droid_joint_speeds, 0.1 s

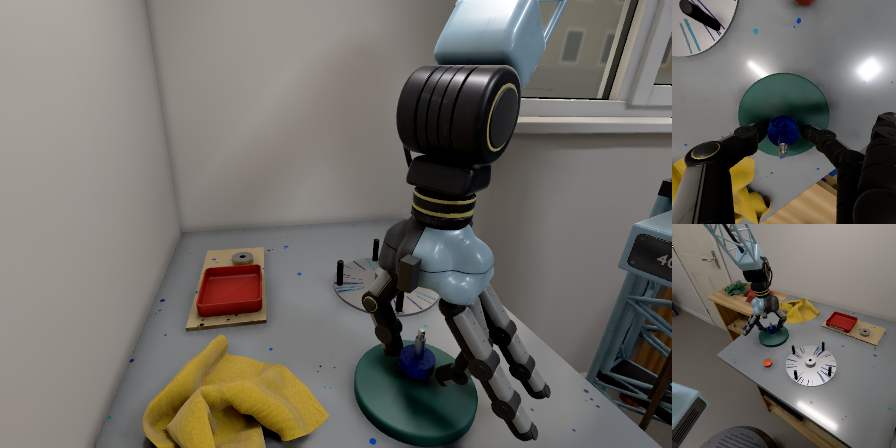R joints 48 31 39 122 -33 37 -97, 576 -146 58, 0 0 -100, -35 94 0, 45, tips 0 -35 176, 30 121 160, 0 33 178, -30 121 160. Torso joints 490. Camera 836 87 361, -47 -79 -38, -87 50 3

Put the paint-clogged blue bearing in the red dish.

[0.00, 0.00, 0.00, 0.00, 0.00, 0.00, 0.00, 0.76, 0.000, -0.011, 0.000, 0.000, 0.000, 0.000, 0.000, -0.017, 0.000, 0.000, 0.000, 0.000, 0.000]
